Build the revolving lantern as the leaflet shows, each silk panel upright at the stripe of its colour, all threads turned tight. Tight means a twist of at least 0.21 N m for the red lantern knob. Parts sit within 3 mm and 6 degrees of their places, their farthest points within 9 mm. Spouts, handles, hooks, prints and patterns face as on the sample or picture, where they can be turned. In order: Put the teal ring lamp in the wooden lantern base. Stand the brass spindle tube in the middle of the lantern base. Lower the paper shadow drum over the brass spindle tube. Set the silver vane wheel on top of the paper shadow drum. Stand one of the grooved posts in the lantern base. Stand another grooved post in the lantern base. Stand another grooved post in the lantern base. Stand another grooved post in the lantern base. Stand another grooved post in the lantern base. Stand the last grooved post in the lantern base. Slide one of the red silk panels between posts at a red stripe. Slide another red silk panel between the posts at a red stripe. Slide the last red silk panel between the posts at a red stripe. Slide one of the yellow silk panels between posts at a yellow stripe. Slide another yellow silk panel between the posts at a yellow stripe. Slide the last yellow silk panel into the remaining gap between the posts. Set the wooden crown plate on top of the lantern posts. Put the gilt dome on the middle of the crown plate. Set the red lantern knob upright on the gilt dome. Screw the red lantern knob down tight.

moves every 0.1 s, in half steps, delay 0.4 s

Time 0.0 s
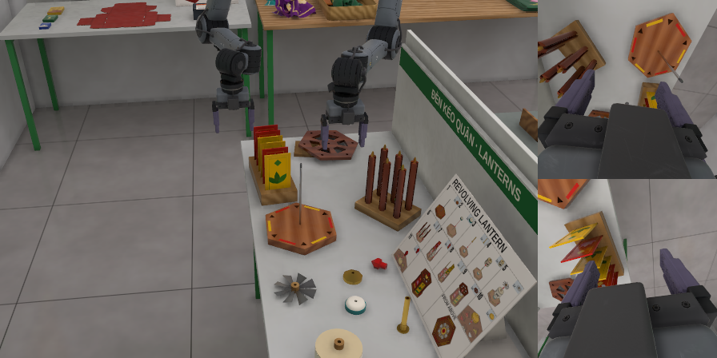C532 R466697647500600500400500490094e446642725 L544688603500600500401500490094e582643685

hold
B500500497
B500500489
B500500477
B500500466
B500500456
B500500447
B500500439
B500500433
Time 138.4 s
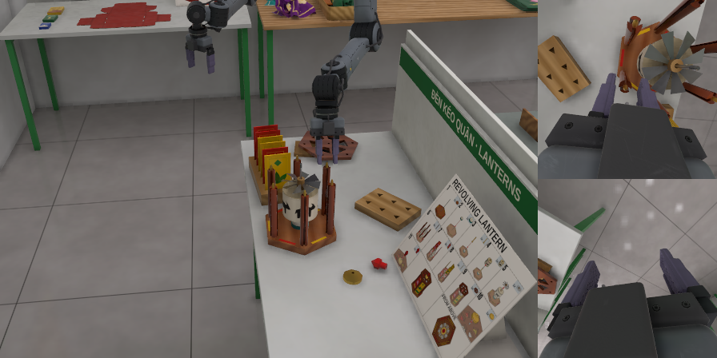C532 R428697773500600500423500563094e471643842 L534707614501594465400500497035e573648713

L457508569501536499500
L457508572501536499500
L458510570503536500500
L458510570503536500500
L458508570503536500500
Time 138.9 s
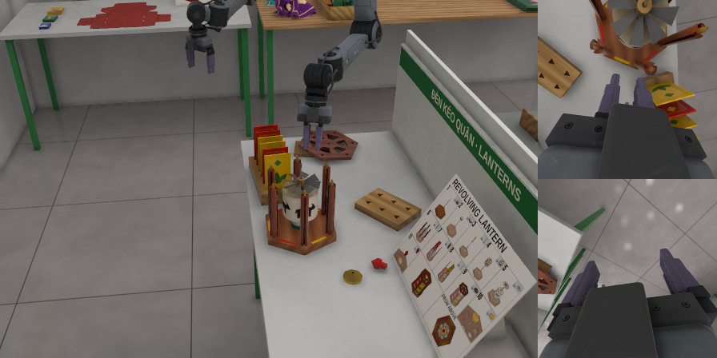C532 R428697773500600500423500563094e471643842 L523706632491595469404500529025e575649725

L458508570503536497500
L457508569501536499500
L458508570501536499500
L460508572501536499500
L460510572501536499500
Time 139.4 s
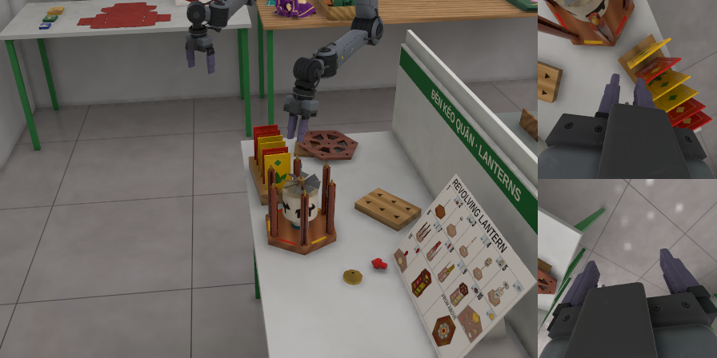C532 R428697773500600500423500563094e471643842 L511708652482595476420500560025e577649735

L458510570503534497500
L458508570503536497500
L460508569501536499500
L461508570501536499500
L463508566501534499500
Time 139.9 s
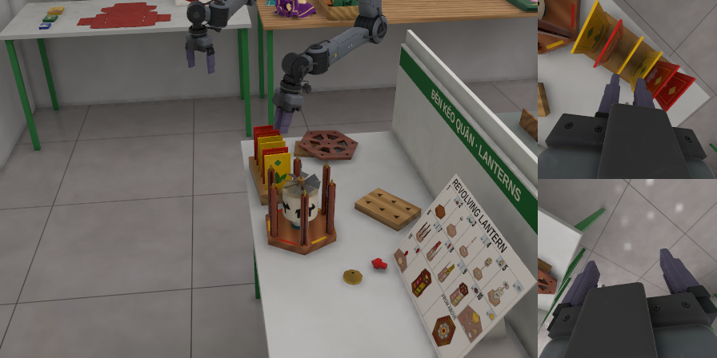C532 R429697773500600500423500563094e471643842 L500711672477596484445501584025e581648738

L468506554501526499500
L480504537501518499500
L491502519
hold
hold
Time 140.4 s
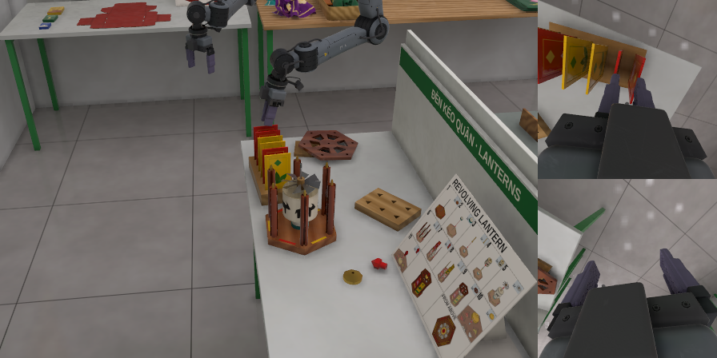C532 R428697773500600500423500563094e471643842 L489713690475597493476500597025e581648737

hold
L501526499501500501496
L502552496
L502562496e504502469
L500560497e502500469
L501548499e498500483
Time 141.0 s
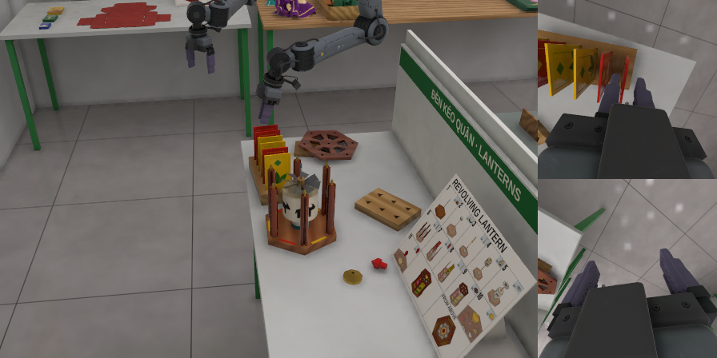C532 R428697773500600500423500563094e471643842 L487713694475597495481500598025e581648736

L501530501
L501514501
L500504500
hold
hold
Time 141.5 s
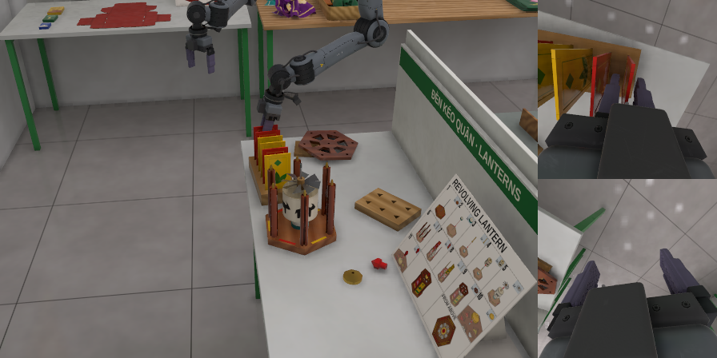C532 R428697773500600500423500563094e471643842 L487728693474597496481499598025e580649731

hold
hold
L500500500500500500494
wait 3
L500500500500500500495
hold
L500500500500500500497
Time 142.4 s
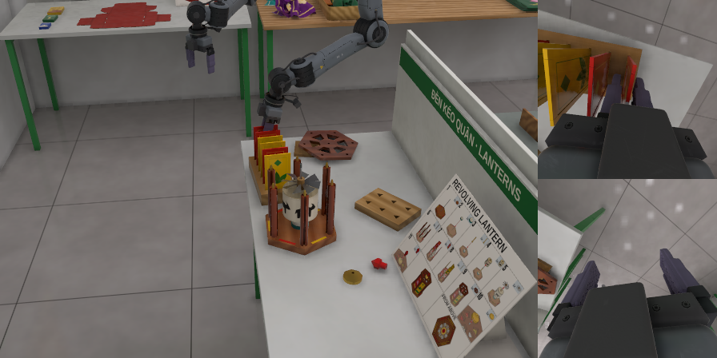C532 R428697773500600500423500563094e471643842 L488730693474597496481499598020e580649730

hold
hold
hold
L500500500500500500497
hold
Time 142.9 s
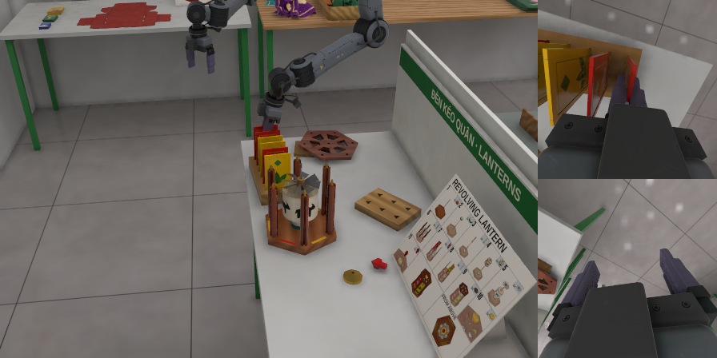C532 R428697773500600500423500563094e471643842 L488730693474597496481499598008e580649730

hold
L500478500
L500456500
L500446500
L500444500
L499444499
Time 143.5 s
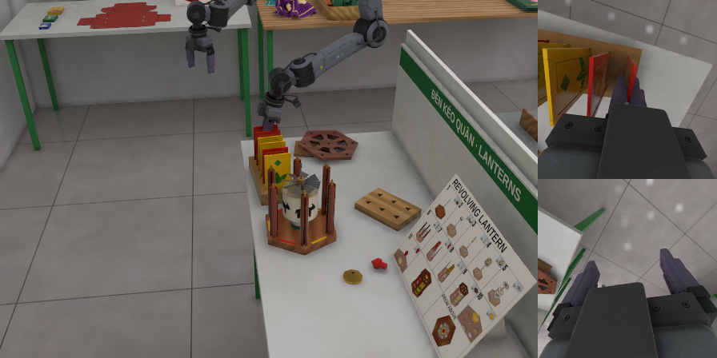C532 R428697773500600500423500563094e471643842 L488730693474597496481499598008e580649730

L499442499
L493430493500498500500
L489418485
L487410482500498500500
L483406478500496500500
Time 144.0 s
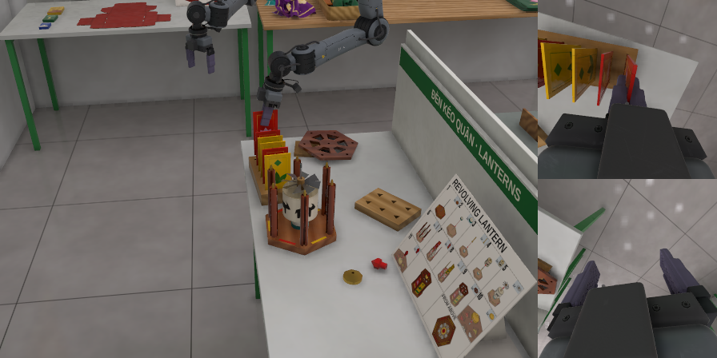C532 R428697773500600500423500563094e471643842 L488714693474597496481499598008e581649735

L476416462499494499500
L469434445499492499500
L463458423500490500500
L461480409500488500500
L469490401500486500500
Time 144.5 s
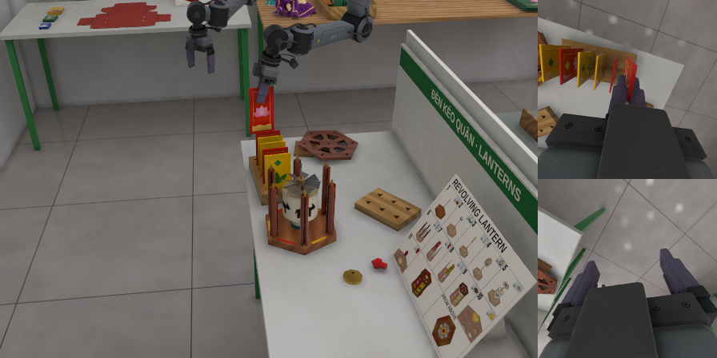C532 R429697773500600500423500563094e471643842 L484691688474596495478499598008e570648745

L481490396500486500500
L495490396500486500500
L511490396497486500500
L529490401497486500500
L543490404500486500500
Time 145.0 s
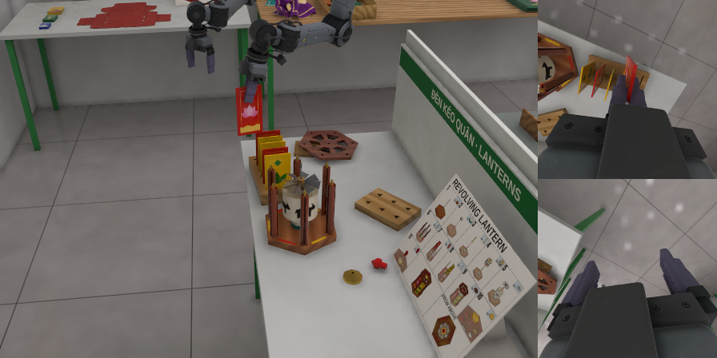C532 R428697773500600500423500563094e471643842 L475682665475597492468499595008e551648734

L555490412500486500500
L565488420499486499500
L574490427499488499500
L575492434500488500500
L562492452500490500500
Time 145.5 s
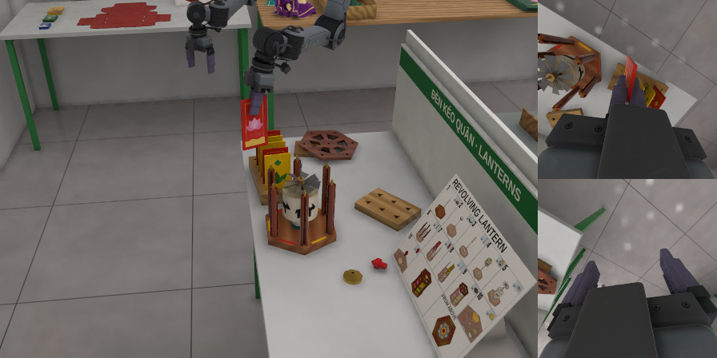C532 R428697773500600500423500563094e471643842 L482680637476597489455499590008e543645718

L544494468499492499500
L523496484
hold
L500500500
hold
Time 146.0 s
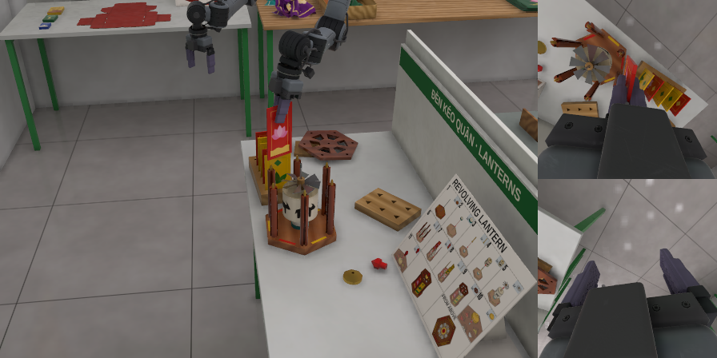C532 R429697773500600500423500563094e471643842 L500677620478597487446499584008e542643709

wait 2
L500502500
L501508499
L501510499499500501500
L500510497
L500512500
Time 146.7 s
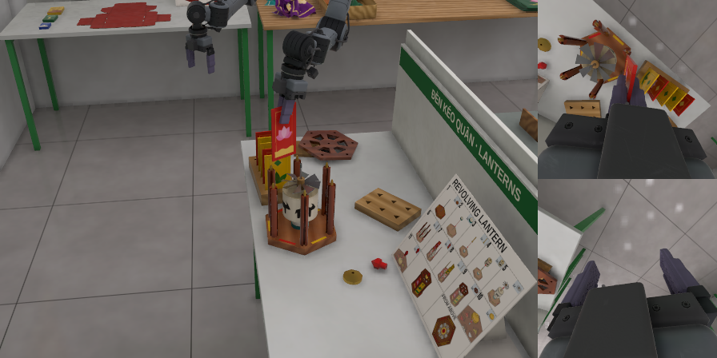C532 R428697773500600500423500563094e471643842 L502677619479597486445500584008e543643708

L500512500
L500512500
L500510500
L500510500
L500512500
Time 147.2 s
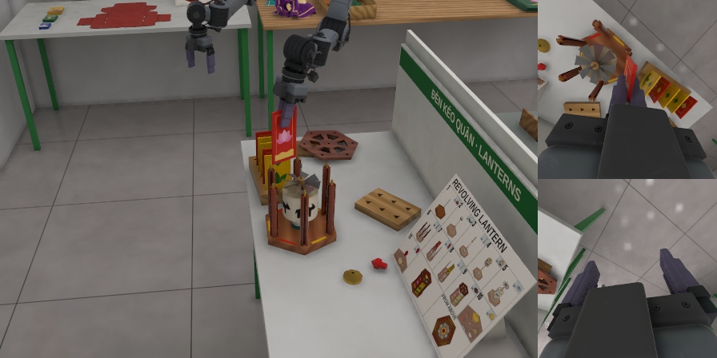C532 R428697773500600500423500563094e471643842 L502679618478596485445500584008e544643709

L500512500
L500510500
L500510500
L500512500
L500510500
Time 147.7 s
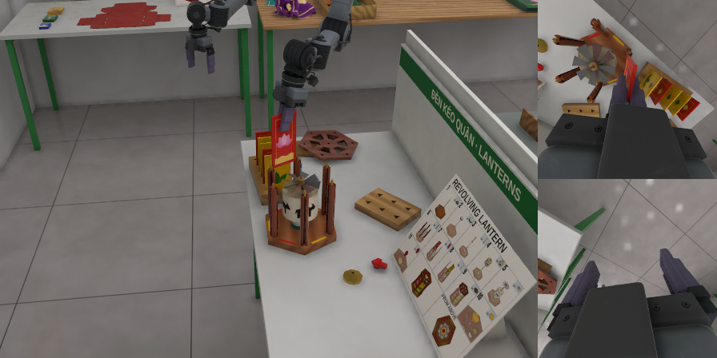C532 R428697773500600500423500563094e471643842 L502683618478596485445500584008e546644709

L500504500
hold
L500500500
hold
L500504500
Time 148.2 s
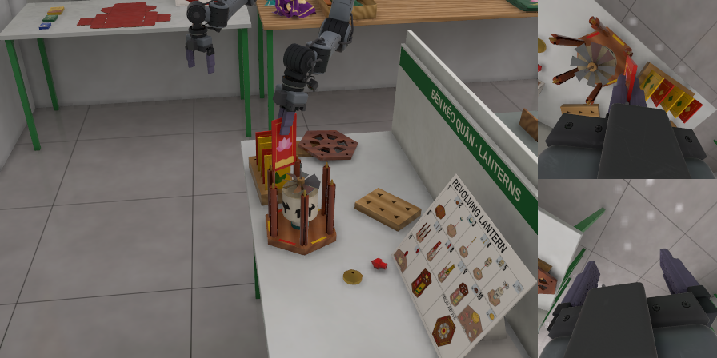C532 R428697773500600500423500563094e471643842 L502686618478596485445500584008e547644709

L500524500
L500546500
L500564500
L500572500
L501576501
L501576501
L500574500
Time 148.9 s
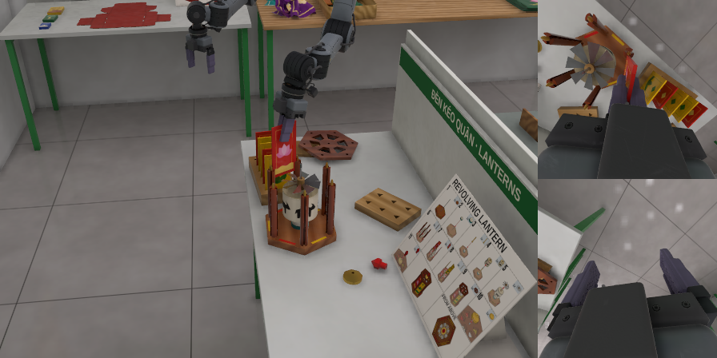C532 R428697773500600500423500563094e471643842 L502693618478596485445500584008e549645708

L499572499
L500566500
L500556500
L500538500
L500522500501500501509
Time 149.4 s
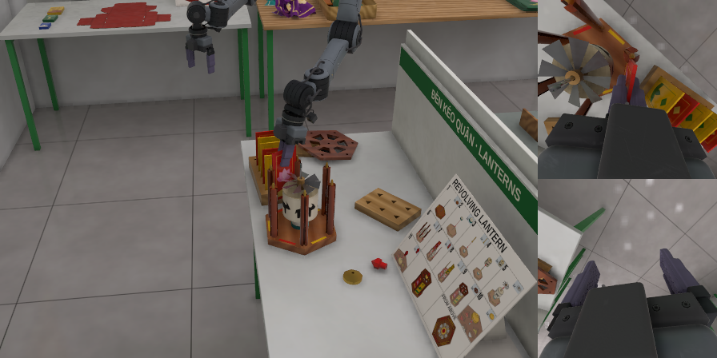C532 R428697773500600500423500563094e471643842 L502714618478597485445500584008e554645705

L500510500
hold
hold
hold
hold
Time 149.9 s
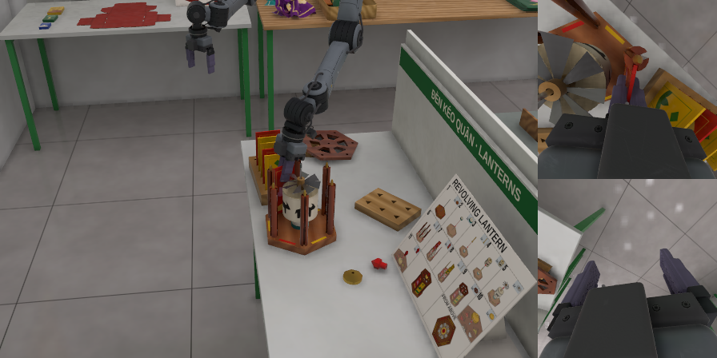C532 R428697773500600500423500563094e471643842 L502726618478596486445499584008e555643701

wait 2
L500476500
L500448500
L500432500
L500428503500500500509
L496438522500504500500
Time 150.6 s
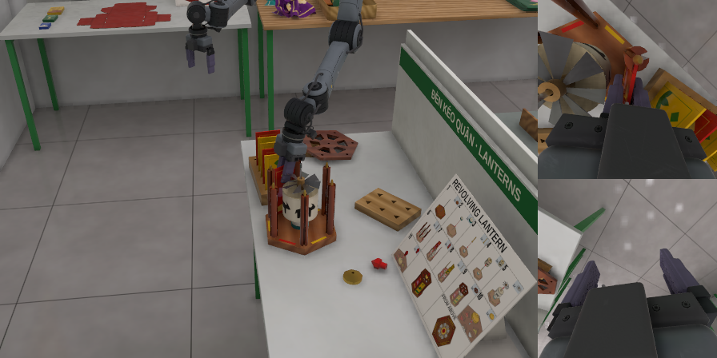C532 R428697773500600500423500563094e471643842 L502726618478596486445499584017e554643701

L491458546500508500500
L485484573500512500500
L480504591501516499500
L480514600501516499500
L480514600500516500500
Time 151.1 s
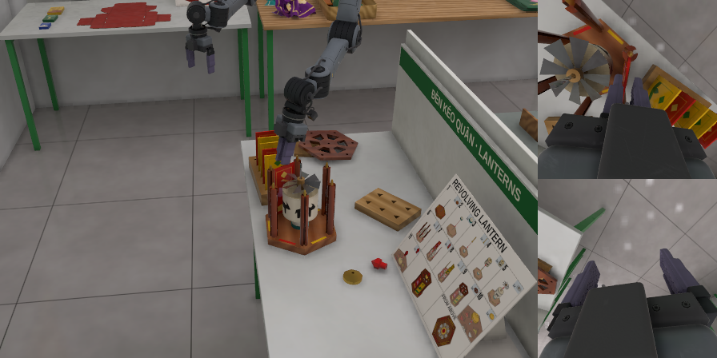C532 R428697773500600500423500563094e471643842 L502709620477596486446500584017e554645708

L480514600500518500500
L480512600500518500500
L480512597500518500500
L481514598500518500500
L481514598501518501500
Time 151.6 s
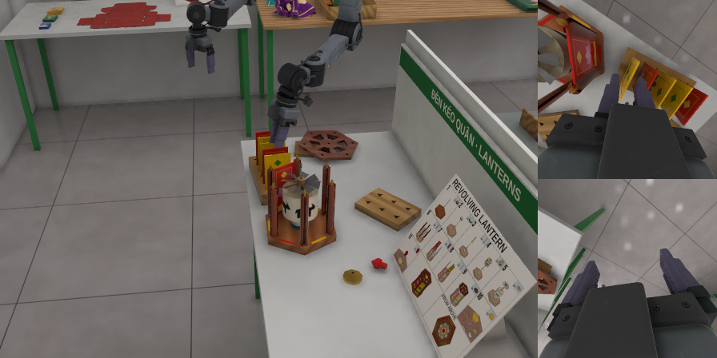C532 R428697773500600500423500563094e471643842 L497708645476597489458500591026e559649725

L481512593503516500500
L485508573501512499500
L491506549500508500500
L496504525500506500500
hold
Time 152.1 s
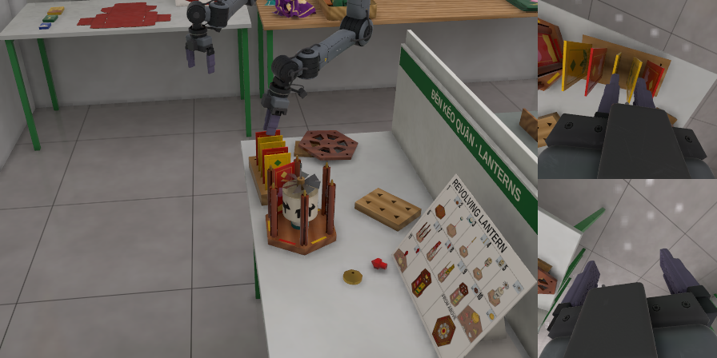C532 R428697773500600500423500563094e471643842 L492712672475596493474500597026e569649738

hold
hold
hold
hold
L500526497500498500495
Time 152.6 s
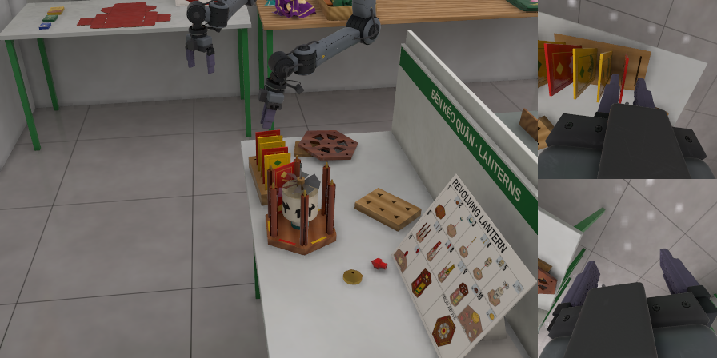C532 R428697773500600500423500563094e471643842 L489713684475597495482500598026e575649740

L500552497
L503564497
L501562499500500503500
L500548500
L500532500
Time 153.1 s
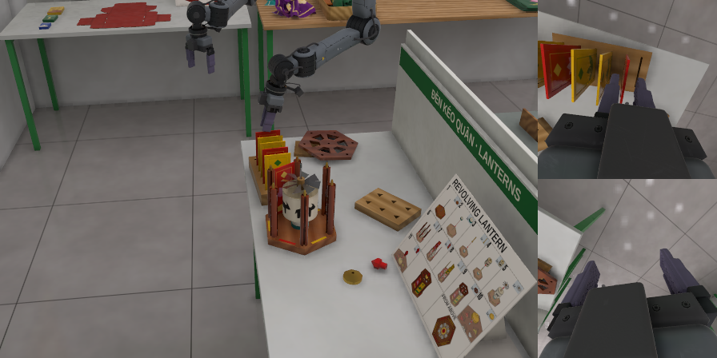C532 R428697773500600500423500563094e471643842 L489717684475597495481500598026e575649739

L500514500
L501504501
hold
hold
L500498500500500500494
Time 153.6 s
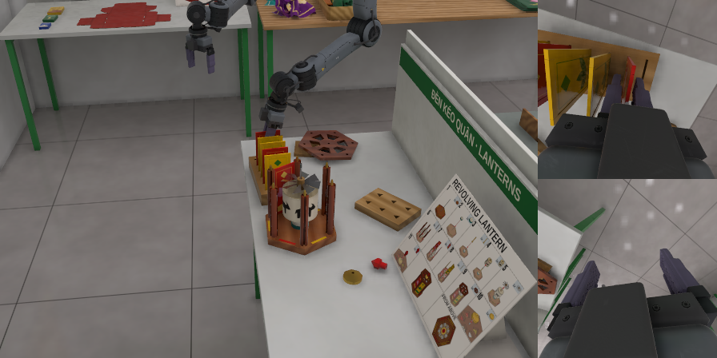C532 R428697773500600500423500563094e471643842 L489730684474596495481500598021e575649734

hold
L500500500
hold
hold
L500500500500500500495
hold
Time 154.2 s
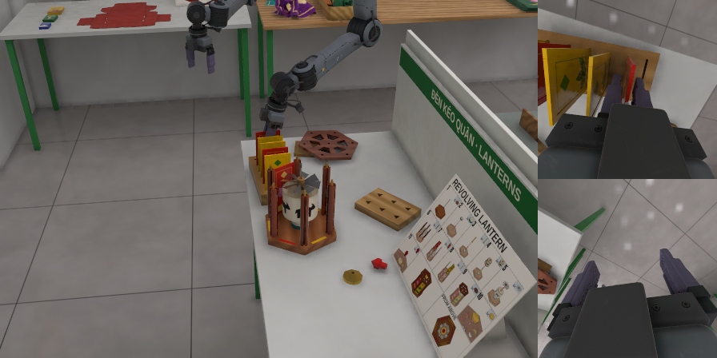C532 R428697773500600500423500563094e471643842 L489730684474596495481500598021e575649734

L500500500500500500497
hold
hold
hold
hold
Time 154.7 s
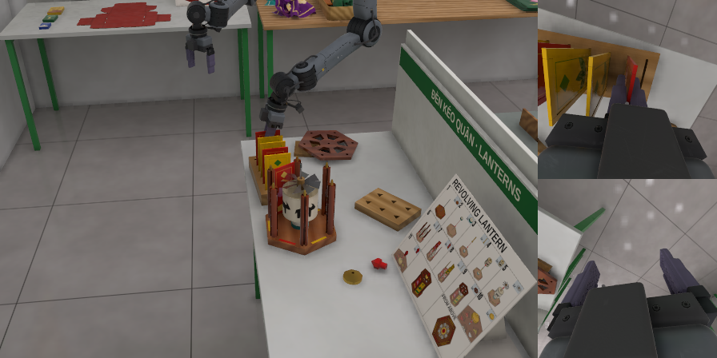C532 R428697773500600500423500563094e471643842 L489730684474596495481500598009e575649734

L500480500
L500458500
L500448500
L500446500
L499446499
L499444499
L499436493500496500500
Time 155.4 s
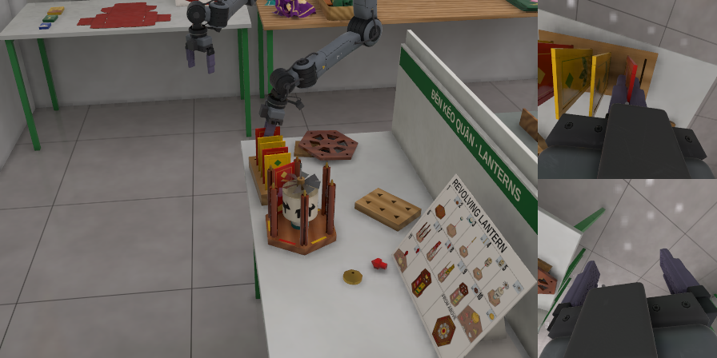C532 R428697773500600500423500563094e471643842 L489726684474596495481500598008e575649736

L496426487500494500500
L497414481501492499500
L495406477501490499500
L495410467500486500500
L497420455499482499500
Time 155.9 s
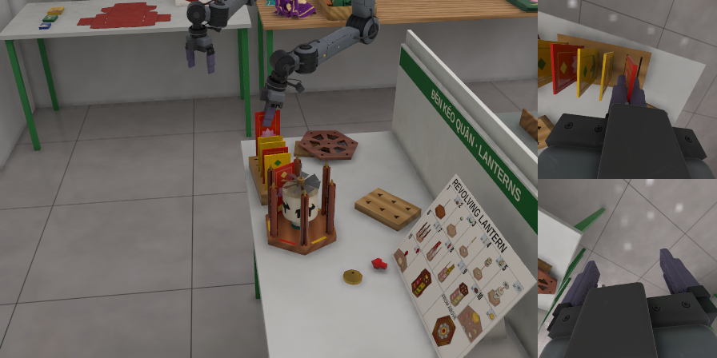C532 R428697773500600500423500563094e471643842 L489710683474596495480500598008e574649741

L502446436499474499500
L505472422500468500500
L514486417500466500500
L521486419500464500500
L529486422500464500500
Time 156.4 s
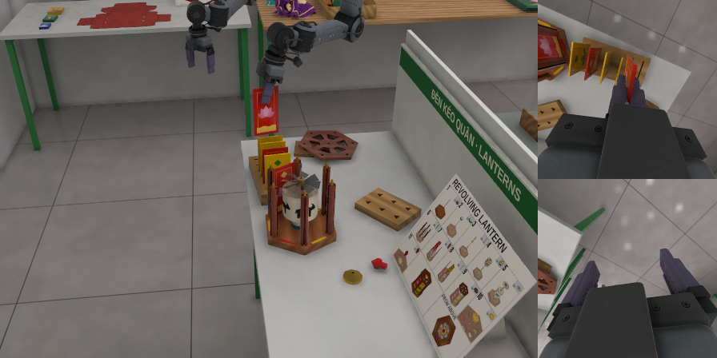C532 R428697773500600500423500563094e471643842 L488686675475597492468500595008e561648745

L536486424500464500500
L545486427500464500500
L549486429497464500500
L551486435497464500500
L555486436500464500500
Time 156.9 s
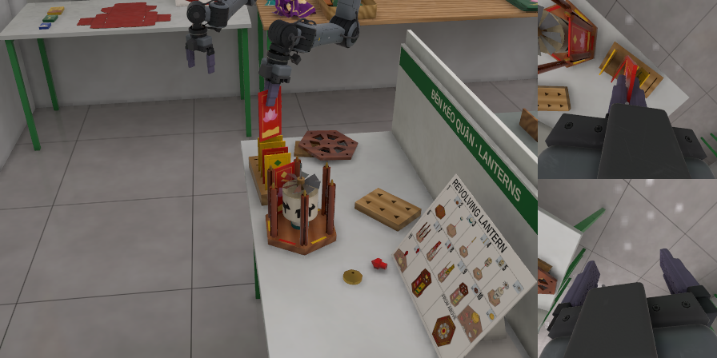C532 R428697773500600500423500563094e471643842 L493680653479597485439499579008e556649732

L558490439500466500500
L560492441499466499500
L560496441499464499500
L558498439500464500500
L560502441500464500500
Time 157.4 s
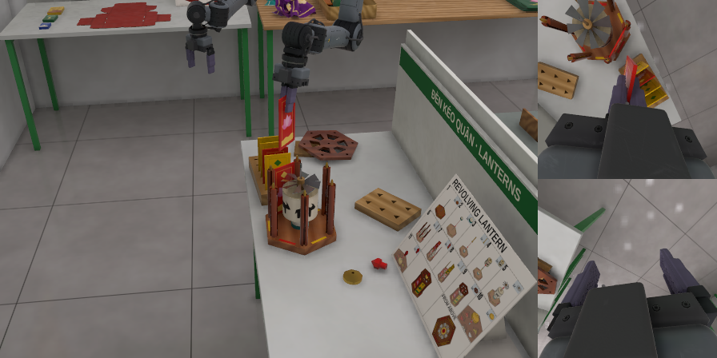C532 R428697773500600500423500563094e471643842 L507676634485596478416499554008e558649721

L558502439500464500500
L555502436500466500500
L550502439499468499500
L539506451499474499500
L524508467500482500500
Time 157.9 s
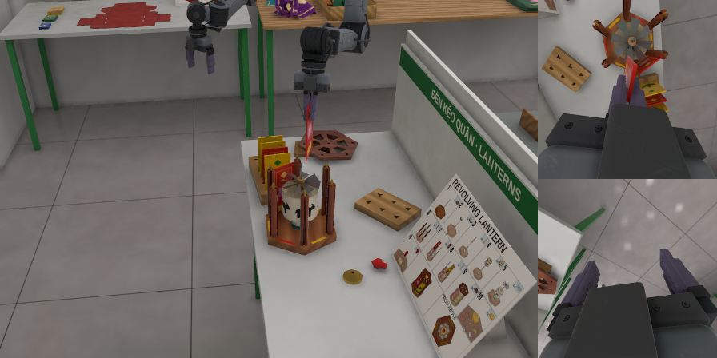C532 R428697773500600500423500563094e471643842 L523675617494596474403500522008e563647710

L512506484500490500500
hold
hold
hold
hold
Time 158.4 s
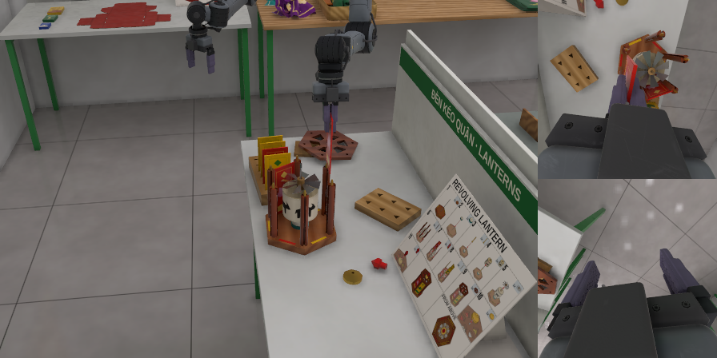C532 R429697773500600500423500563094e471643842 L535677603501597474400500495008e565644700

L499504499
L499510499
L500512500
L500512500
L500512500
